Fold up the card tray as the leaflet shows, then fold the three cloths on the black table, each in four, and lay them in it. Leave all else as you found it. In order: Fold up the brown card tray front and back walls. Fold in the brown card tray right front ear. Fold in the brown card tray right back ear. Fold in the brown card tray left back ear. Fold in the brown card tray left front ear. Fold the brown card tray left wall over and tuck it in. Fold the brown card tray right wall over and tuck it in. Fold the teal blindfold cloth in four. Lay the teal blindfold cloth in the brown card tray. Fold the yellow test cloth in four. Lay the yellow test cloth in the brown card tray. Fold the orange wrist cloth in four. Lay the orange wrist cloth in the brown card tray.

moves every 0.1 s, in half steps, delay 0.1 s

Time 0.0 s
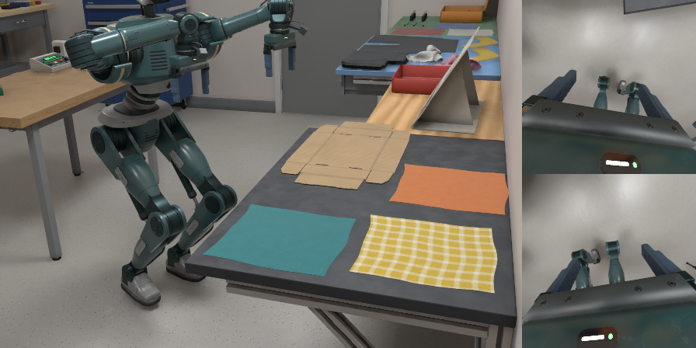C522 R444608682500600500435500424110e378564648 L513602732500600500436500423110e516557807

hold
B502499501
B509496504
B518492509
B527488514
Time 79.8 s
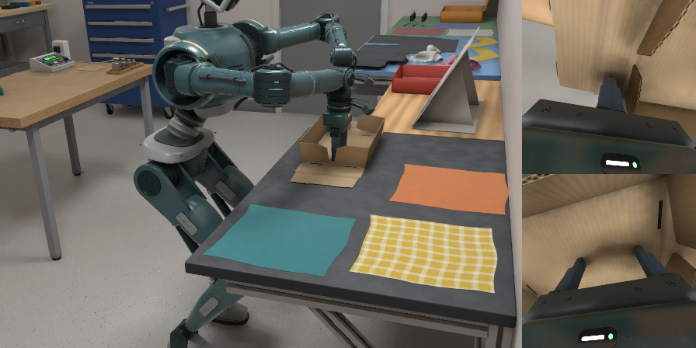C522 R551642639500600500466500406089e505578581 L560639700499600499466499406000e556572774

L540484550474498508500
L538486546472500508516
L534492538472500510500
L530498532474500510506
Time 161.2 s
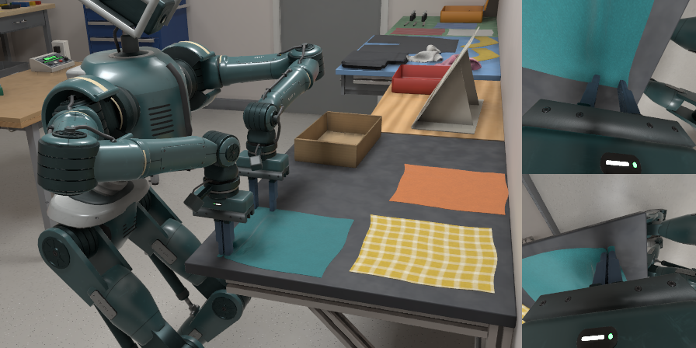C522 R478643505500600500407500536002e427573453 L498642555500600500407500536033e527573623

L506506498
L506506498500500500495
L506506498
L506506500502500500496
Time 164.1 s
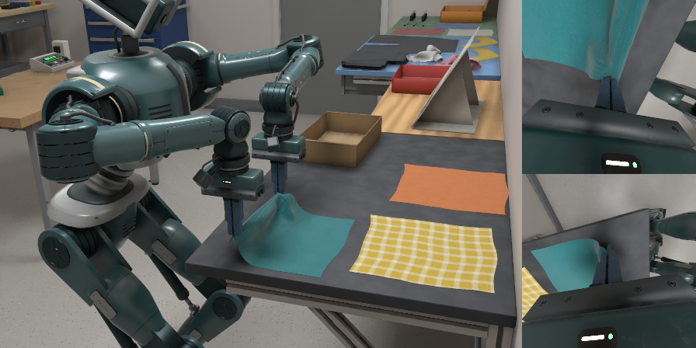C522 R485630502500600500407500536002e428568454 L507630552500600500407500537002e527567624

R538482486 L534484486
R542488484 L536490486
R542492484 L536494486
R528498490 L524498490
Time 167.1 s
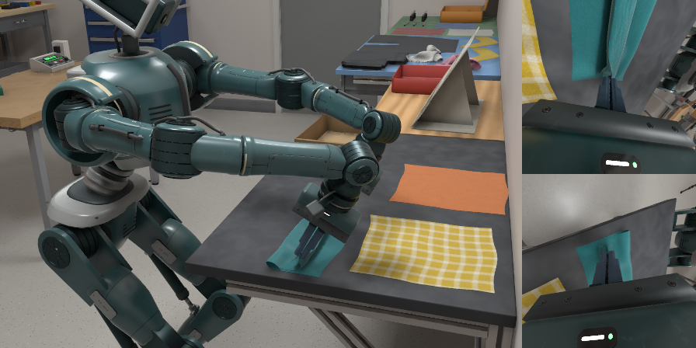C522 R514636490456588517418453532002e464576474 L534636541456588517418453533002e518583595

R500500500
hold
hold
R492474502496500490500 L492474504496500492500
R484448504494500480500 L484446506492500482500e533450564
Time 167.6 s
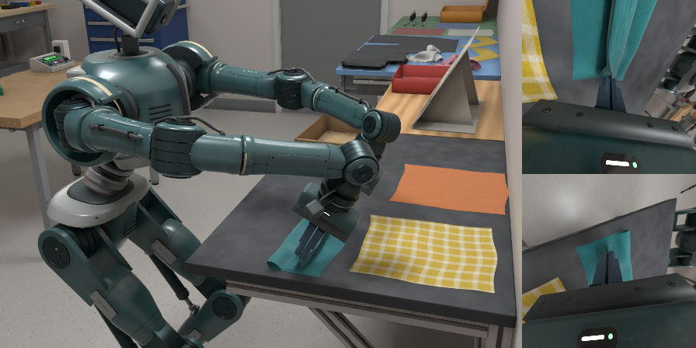C522 R514636490457588517418453532002e465576474 L534636541457589517418454533002e518583595

R476428510490500474500e442442459 L478428512490498474500
R470424516490500472500 L470426516490498472500
R464420524488500470500 L466422524488500470500
R458416532488500470500 L460418534488502468500
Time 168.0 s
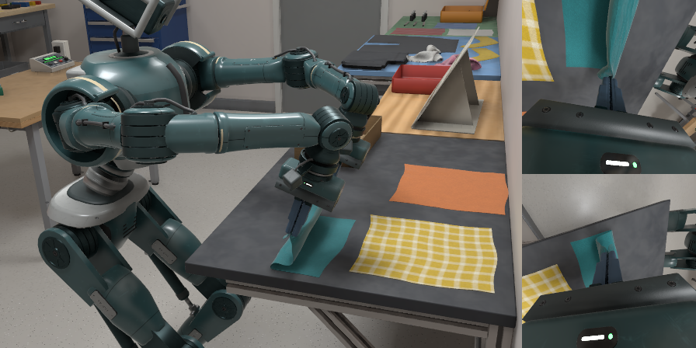C522 R510624492472596511411470535002e453566466 L530623543472595511411470534002e524571609

R454418540488500470500 L456424542488500470500
R454424550490500470500 L454430550488500470500e497438576
R453430556492500476500 L451434558492500476500
R449436562 L449440564
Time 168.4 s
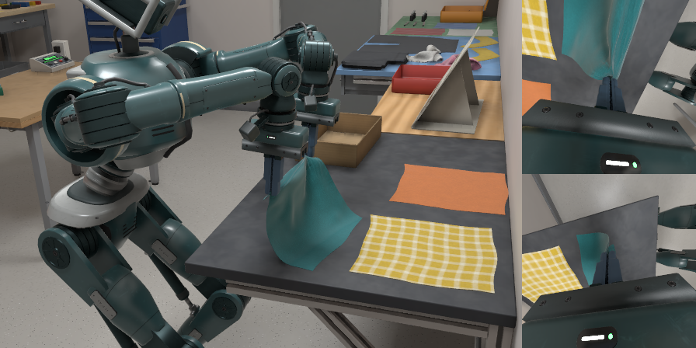C522 R501606501495600502407495536002e440557461 L521607551495600501407495536002e525559626

R451446562 L453450564
R455456560e498464516 L455458562
R457464558 L457462558
R461470554 L463470554e488482546
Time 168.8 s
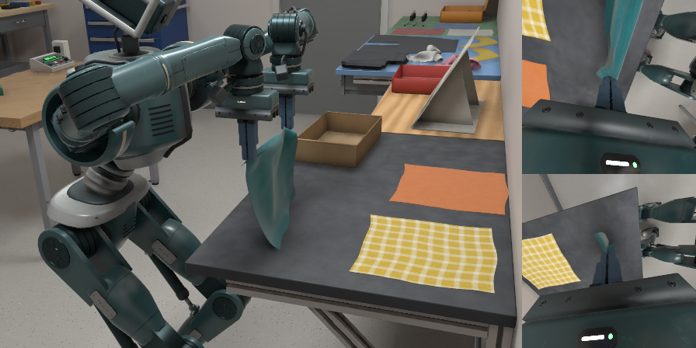C522 R491594514501600500407500537002e437550462 L511596564500600499407500536002e523552638

R470478544 L470480546
R476486538 L476486540
R484492528 L484490530
R490496520 L492494520
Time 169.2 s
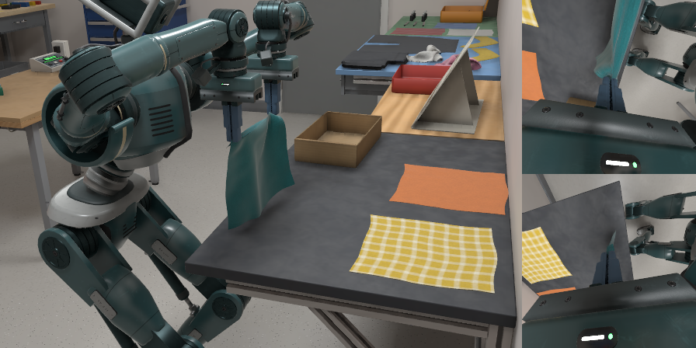C522 R484589524500600500407500537002e438545465 L504591575500600500407500536002e521549647

R496498512 L496498510
L498500504
hold
R500500498498500500500
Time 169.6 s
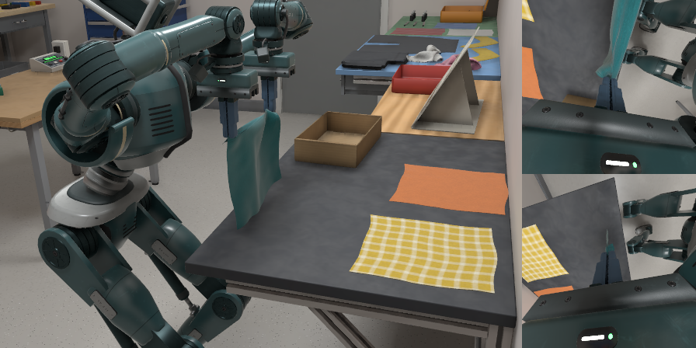C522 R482589527500600501407500536002e439543466 L502590577500600500407500536002e520549649

hold
R500500500
hold
hold
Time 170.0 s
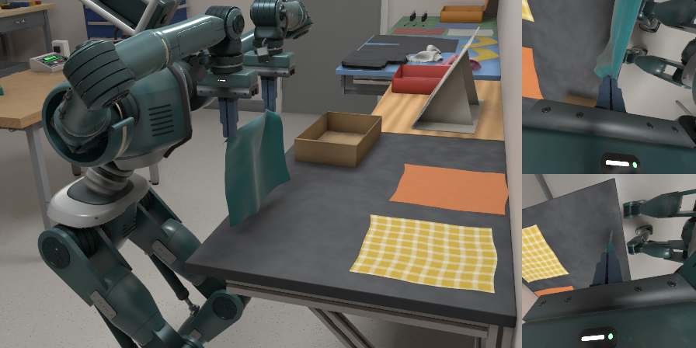C522 R482589527500600500407500536002e439543467 L502590577500600500407500536002e520549649

hold
hold
hold
hold
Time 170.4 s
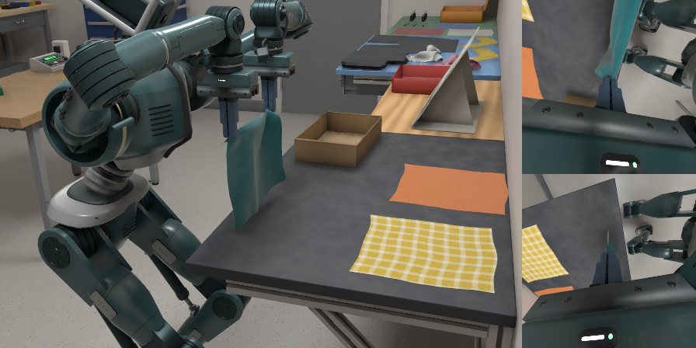C522 R483589527500600500407500536002e439543467 L502590577500600500407500536002e520549649

hold
hold
hold
hold
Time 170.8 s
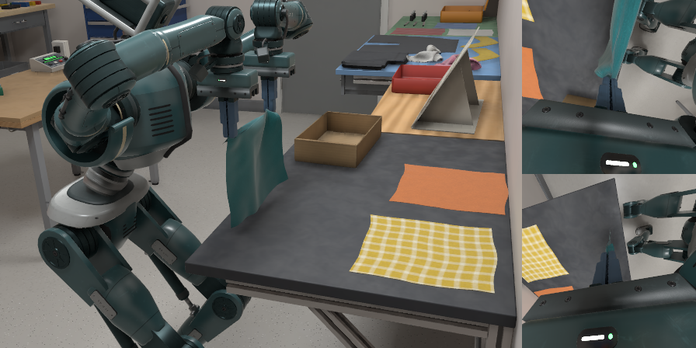C522 R483589527500600500407500536002e439543467 L502590577500600500407500536002e520549649

hold
hold
hold
hold
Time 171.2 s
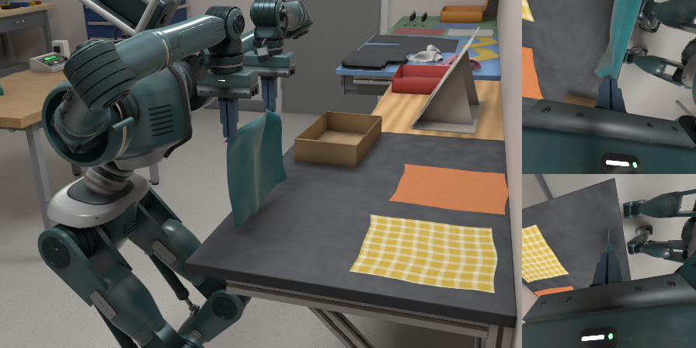C522 R483589527500600500407500536002e439543467 L502590577500600500407500536002e520549649

R502514498 L502512500
R506526498 L506526500
R514532494 L514532496
R522532492 L524532492
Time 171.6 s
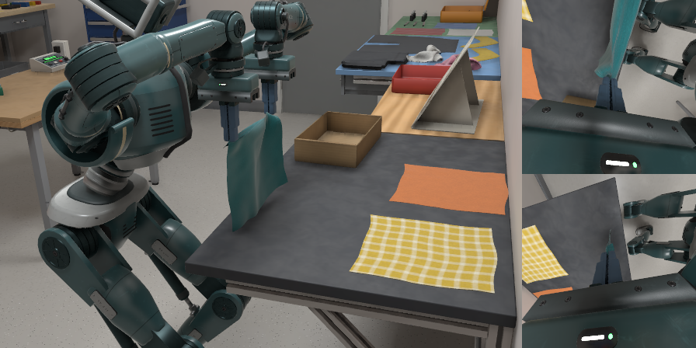C522 R483591526500600500407500536002e440545466 L503593577500600500407500536002e521551649

R534532486 L534532488
R544532484 L542532484
R550532482e518514502 L548532482e508516492
R552532480e518512504 L552532480e508514490
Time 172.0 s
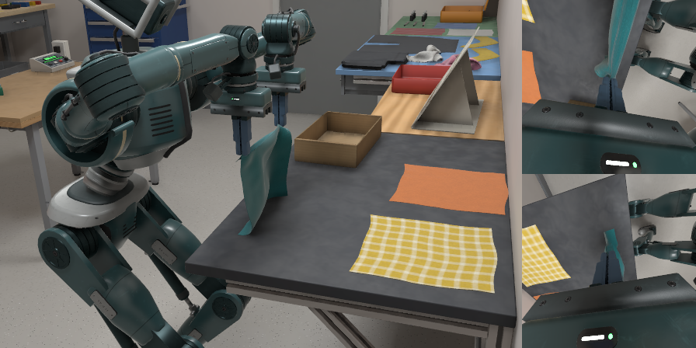C522 R490598524500600500407500536002e443548466 L510599575499600500407499536002e523555648

R552534480 L554536479e508518488
R552538480 L554540479
R552542480 L550542480
R550546482 L548544480
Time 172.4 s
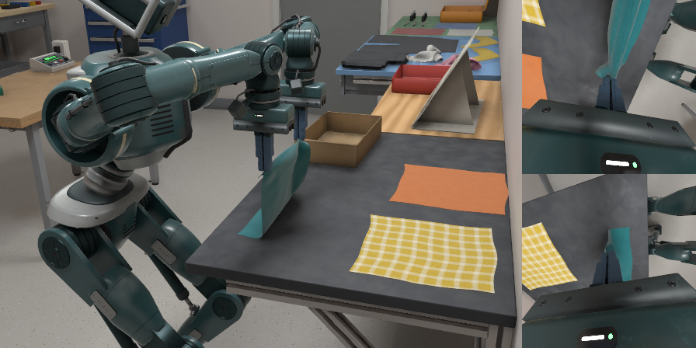C522 R501606520500600500407500536002e448552467 L521607570499600500407499536002e524559645

R544548484 L544550484
R536550486 L536552488
R528550490 L526550490
R520550494 L520548492
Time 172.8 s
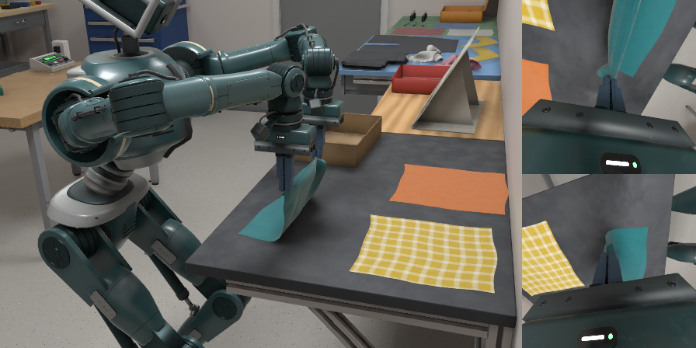C522 R510616516500600499407500537002e453557468 L530617567499600500407499536002e526565642

R508546496502500500500 L508546496
R498538500 L498540500e502512502
R496522502 L496522502
hold
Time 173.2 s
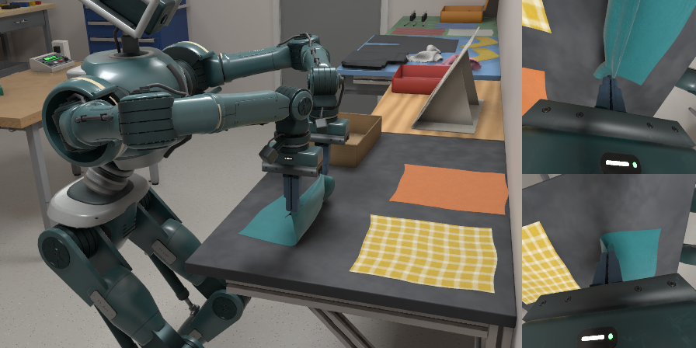C522 R512626515500600500407499536002e455562468 L532627566500600500407499536002e527569641

hold
hold
R482502508504502510500 L488502506504504512500
R464506518508506522500 L478506510508508522500
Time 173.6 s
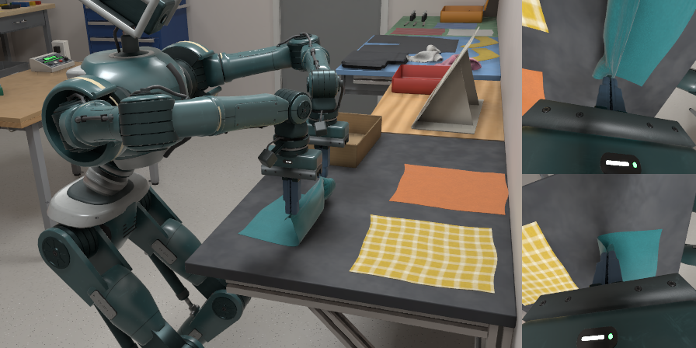C522 R512626515499600501407499537002e455563468 L532628566499600501407499536002e527569641

R456512522508508528500e510506506 L472508512510508528500
R456514522508508530500e512506508 L472510512508508528500
R458516522508508528500 L472512512508508528500
R458518522508508530500 L472514514510508528500
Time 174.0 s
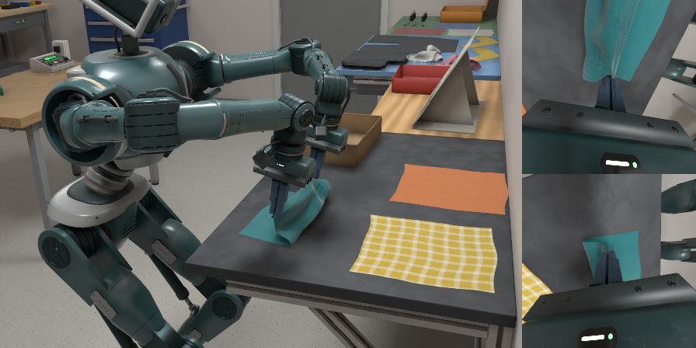C522 R503629520480598508411478541002e456564469 L526630569479598508412478541002e528572639

R458520522508508530500 L472514512508508528500
R460522520508508528500 L476516512508508528500
R476524514506506516500 L486520508504504518500
R492526504502502504500 L498524502502502504500
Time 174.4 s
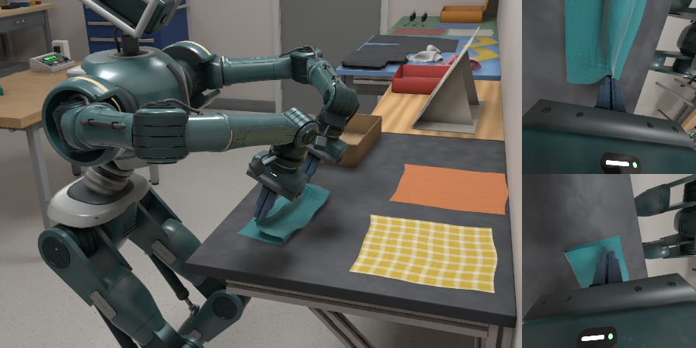C522 R494633525461591515420459544002e459568470 L521633571461591515420459544002e528577637

R502526498496500488500 L506526496496500488500
R506524496490500476500 L510524494490500476500e500490512
R506520496488500468500 L510520494486500468500
R506516498488500464500 L510516496486500464500
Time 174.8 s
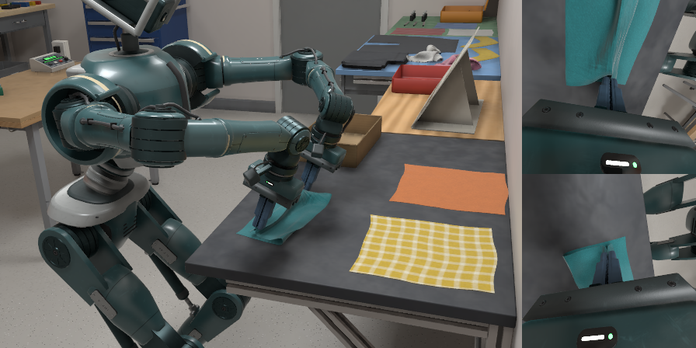C522 R495639524471595511416470546002e458569469 L522638570471595511417469546002e528578638

R504516498488500466500 L508514496488500466500
R502512498488500470500 L506510498488500470500
R502506500492500482500 L502506498492500482500
hold
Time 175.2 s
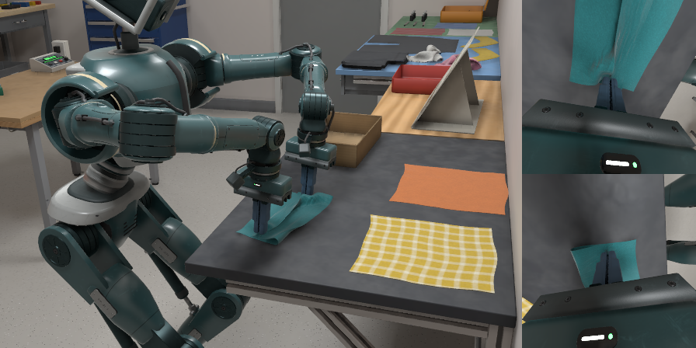C522 R496641524494600502412494547002e455567466 L523641570494600502412494548002e528576643

hold
hold
R494500502500500498510 L496500502500500498510
R490500504500500496520 L492500504498500496520
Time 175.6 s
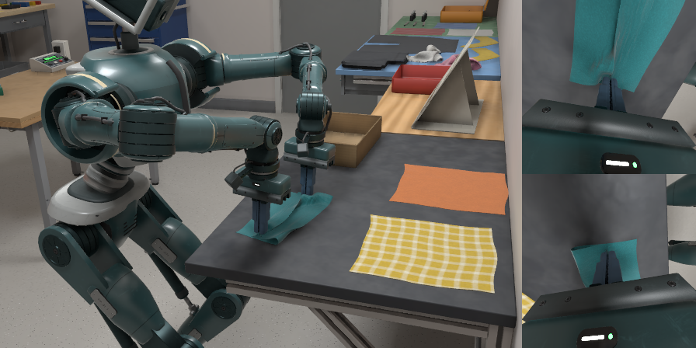C522 R496641524495600502412495547002e454566466 L523641570495600502412495548002e528576643

R488500504498500494500 L488498506498500496500
R488500506498500494522 L488498508498500496523
R488500508498500496500 L488500508498500496500
R488498506498500496514 L488498508498500496515
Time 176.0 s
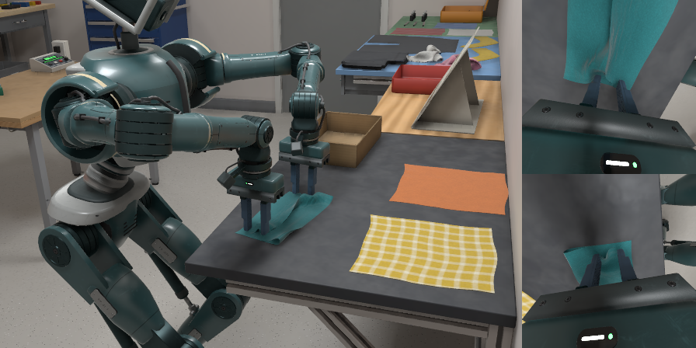C522 R493641525499600501412499547034e453566465 L521641571498600500412498547034e528576645

R488496506 L488496506500500496500
R490492504500500500503 L490492504500500498503
R494482504 L492482504
R496470502 L496468502
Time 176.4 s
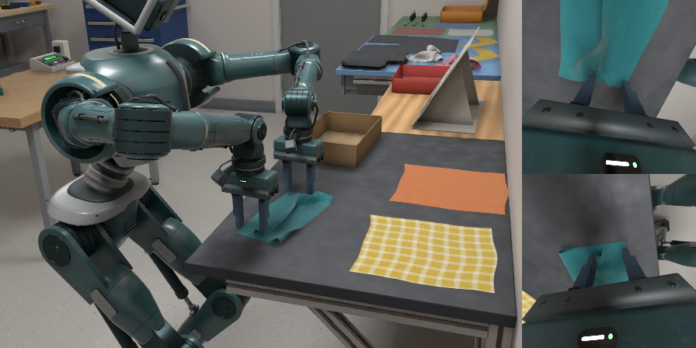C522 R491640526500600500412500547046e453565465 L519639572500600500412500548046e527575646

R498456502 L498456500
R500446500 L500446500
R500442500 L500442500
R500446500 L500446500
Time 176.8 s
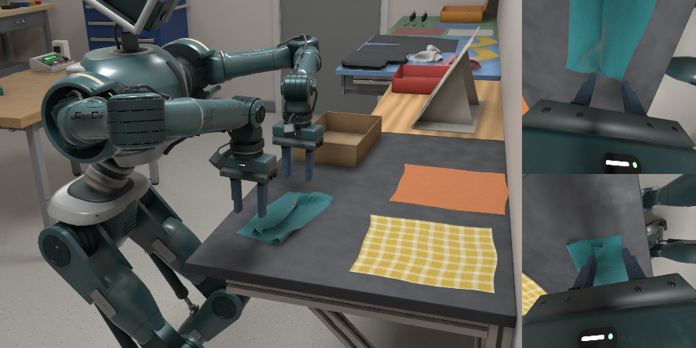C522 R491630527500600500412500547046e451561465 L518630573500600499412500548046e527571647

R500464500 L500466500
L502488500
hold
L500500500
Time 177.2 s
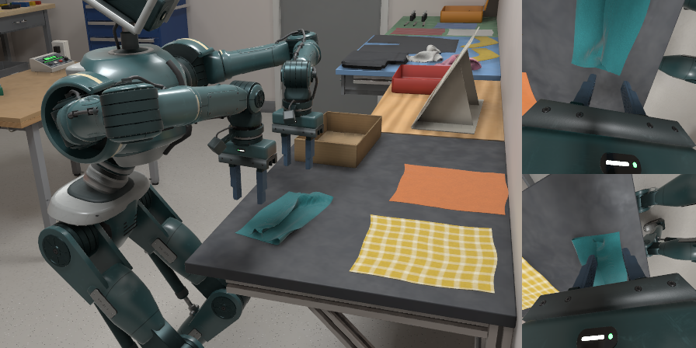C522 R491624527500600500412500547046e450558465 L518624572500600499412500548046e526568648

R502504500500500500494 L500504498500500500494
R518526500e514506508 L504526490e502504488
R536550500500500500494 L510550482500500500494
R546562500 L514562478502500500494
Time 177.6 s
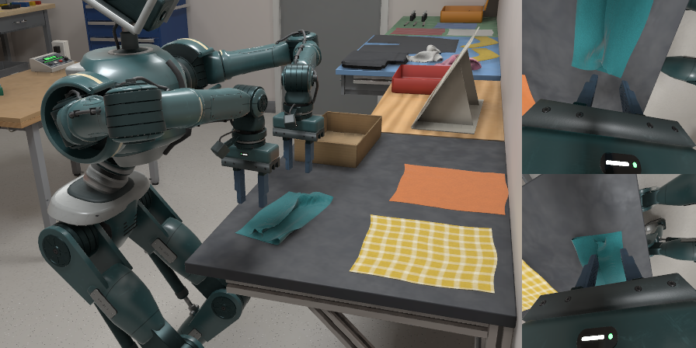C522 R493628527500600500412500547036e451558466 L519627571500600500412500548040e527568647

R542560502500500500495 L514562478
R526552502 L508552486
R508540500 L502540496498500500500
R500524500 L500524500
